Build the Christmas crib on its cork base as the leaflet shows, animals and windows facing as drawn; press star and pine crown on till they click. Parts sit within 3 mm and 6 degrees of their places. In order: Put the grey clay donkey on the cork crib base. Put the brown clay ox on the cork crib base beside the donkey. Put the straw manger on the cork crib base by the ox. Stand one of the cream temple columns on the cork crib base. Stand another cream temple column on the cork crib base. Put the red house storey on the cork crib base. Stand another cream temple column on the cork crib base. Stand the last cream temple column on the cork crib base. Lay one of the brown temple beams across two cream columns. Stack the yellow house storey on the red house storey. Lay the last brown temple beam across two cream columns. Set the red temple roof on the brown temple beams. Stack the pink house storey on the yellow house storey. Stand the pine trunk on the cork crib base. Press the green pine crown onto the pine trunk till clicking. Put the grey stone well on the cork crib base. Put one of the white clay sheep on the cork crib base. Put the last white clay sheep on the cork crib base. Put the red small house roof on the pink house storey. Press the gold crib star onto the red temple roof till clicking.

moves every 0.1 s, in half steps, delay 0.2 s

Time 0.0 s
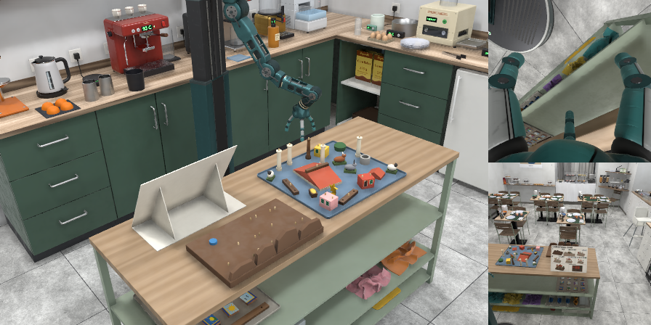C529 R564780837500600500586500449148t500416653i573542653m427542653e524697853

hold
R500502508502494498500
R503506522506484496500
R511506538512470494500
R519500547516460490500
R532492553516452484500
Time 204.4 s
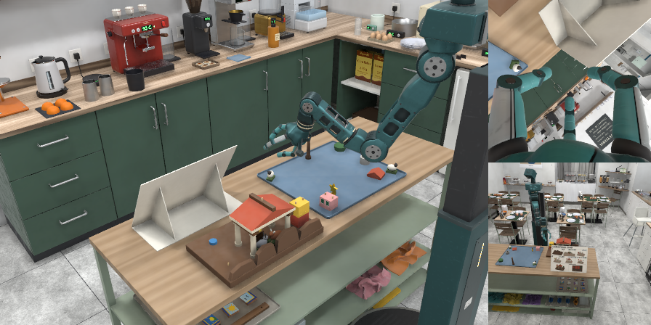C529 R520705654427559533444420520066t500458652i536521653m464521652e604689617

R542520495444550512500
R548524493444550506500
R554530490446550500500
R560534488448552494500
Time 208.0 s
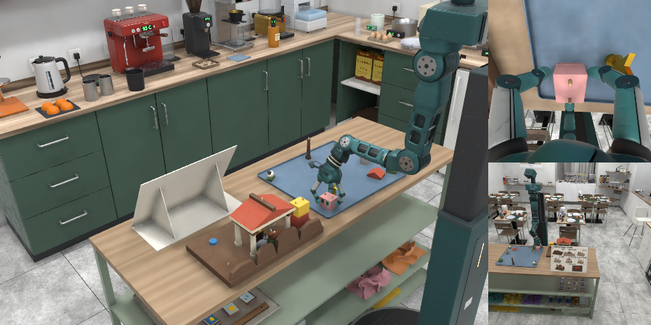C529 R573765651500600500597500523068t500458652i536521652m464521652e635698607

Rt500502500i498499500m502499500
Rt500508500i493496500m507496500
Rt500506500i496498500m504498500
Rt500504499i494497499m505497499
Rt500506498i491495497m509495497
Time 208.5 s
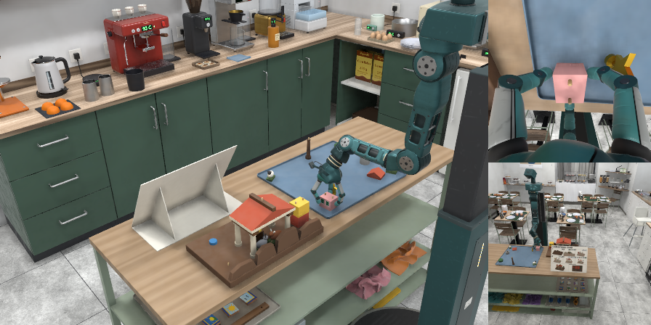C529 R573765651500600500597500523059t500462652i533519652m467519652e635698607

Rt500508498i489493497m511494497
hold
Rt500508498
Ri490494497
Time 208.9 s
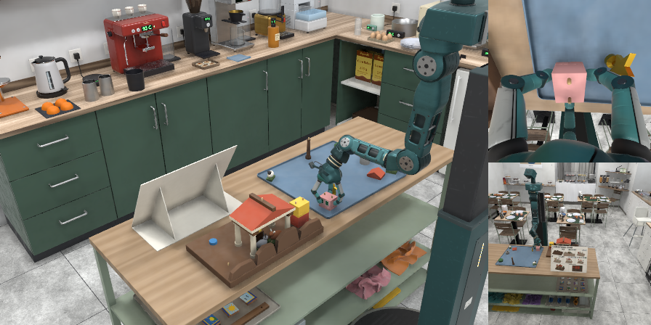C529 R573765651500600500597500523052t500465652i530517652m471517651e635698607

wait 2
R500482500500498500500
R498462498500496500500
R496442490500488500500
R493430480500476500500
R491424464500456500500i491493497m507495498
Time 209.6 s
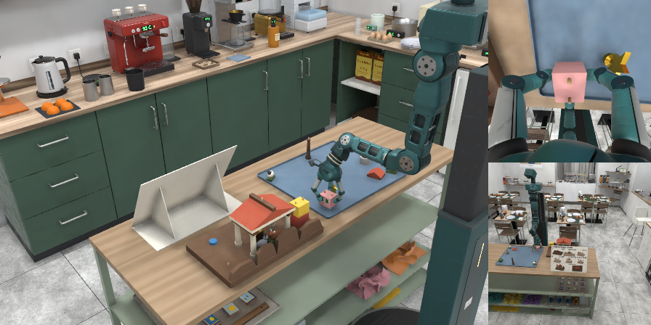C529 R573761651499600500597500525052t500465652i530517652m471517651e635698607

R489424452500438500500i491493497m507495498
R490436448500428498500i491493497m507495498
R493448450500426500500i491493497m507495498
R487456454502426504500i491493497m507495498
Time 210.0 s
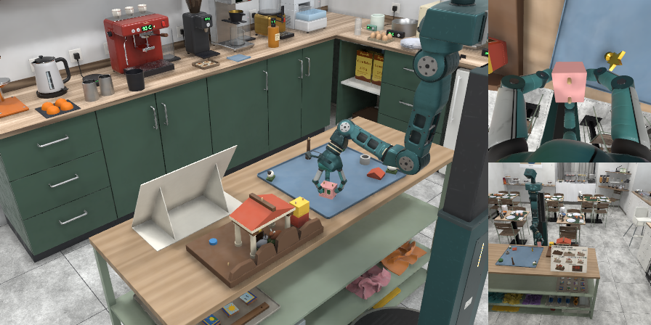C529 R571746644499600501586501551052t500465652i530517652m471517651e634698608

R475460461504428510500i491493497m507495498
R447460470509434522500i491492497m507495498
R423460474513440534500i491492497m507495498
R413460477519442537500i491492497m507494498
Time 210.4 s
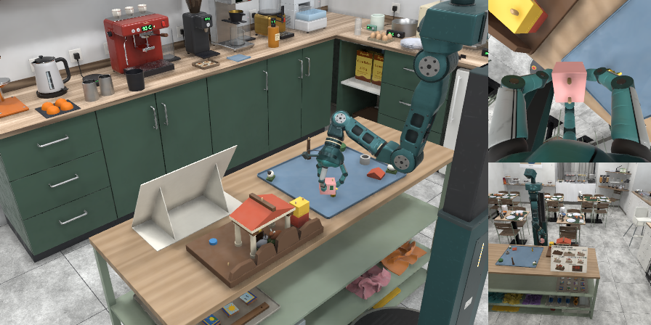C529 R568736635495600502548500588052t500465652i530517652m471517651e630697610

R415464480523442537500t500508498i492492497m507494498
R424468488529444535500i492492497m507494498
R430472496535444533500i492492497m507494498
R440478504541446529500i492492497m507494498
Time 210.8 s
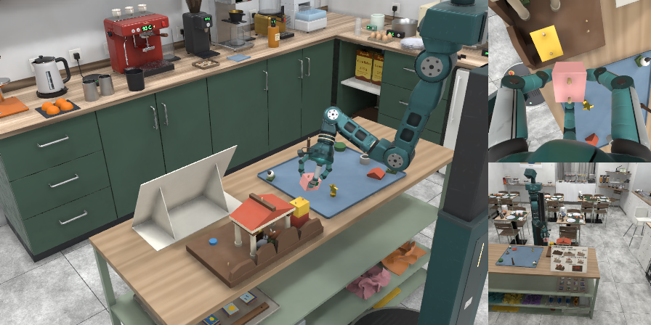C529 R551728630469595508507494600052t500465652i530517652m471517652e623696612

R448482514545448525500i492492497m507494498
R457484521549450519500i492491497m507494498
R465486527552450514500i492491497m507494498
R473488531554450508500i492491497m507494498
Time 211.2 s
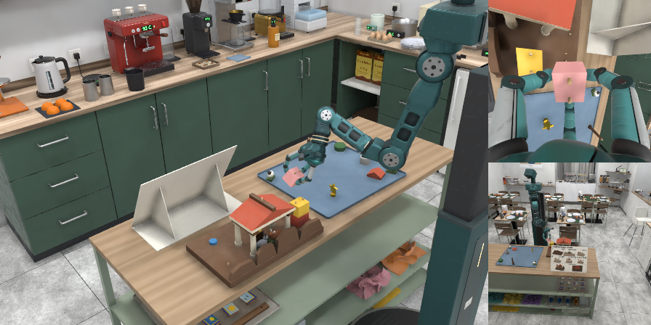C529 R537723631445582516473464589052t500465652i530517652m471517652e619695612

R481490533556450500500i492491497m506494498
R489492534556450494500i492491497m506494497
R497494532554452490500i492491497m506494497
R501494530554452484500i492491497m506494498
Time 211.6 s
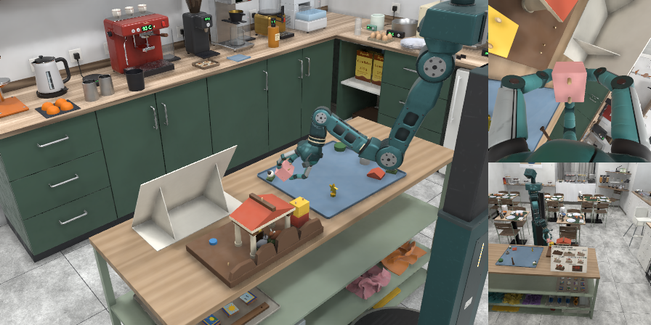C529 R530720638433570523449433554052t500465652i530517652m471517652e616694612

R505494530551452478500i492491497m506494498
R511496528549452475500i492491497m506494498
R517498526547452471500i492491497m506494498
R523498519545452465500i492491497m506494498
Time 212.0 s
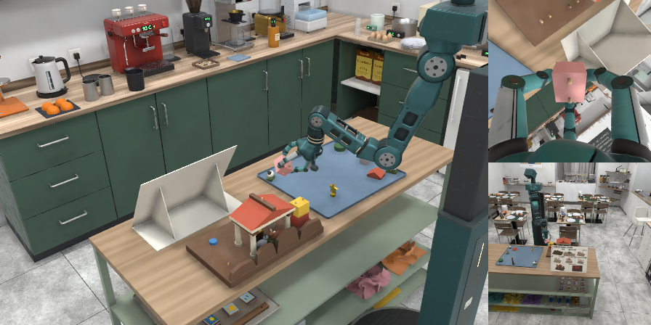C529 R530719644432568525430428505052t500465652i530517652m471517652e614694611

R524498515541452459500i492491497m506494498
R526498507535452455500t500509498i492491497m506494498
R526500499531452453500i492491497m506494498
R524500485525452451500i492491497m506494498
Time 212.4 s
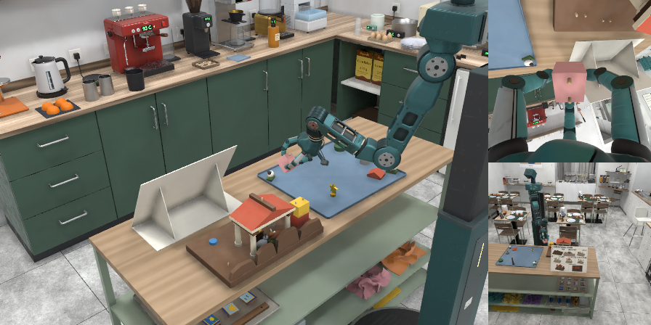C529 R535718649441576525422453459052t500465652i530517652m471517652e613693610

R521502473519450451500i492491497m506494498
R517504457511446452500i492490497m505494498
R512508444505442452500i492490497m505494498
R508512430499440456500i492490497m505494498
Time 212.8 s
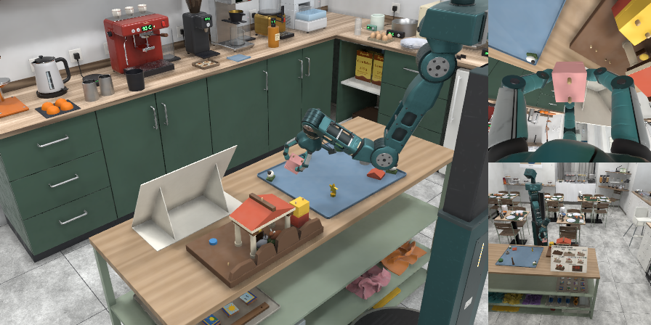C529 R540719646461589522433489427052t500465652i530517652m471517652e610693609

R506516420493440458500i492490497m505494498
R508520416487442460500i492490497m505494498
R506520418485442464500i492490497m505494498
R492520434489446476500i492490497m505494498
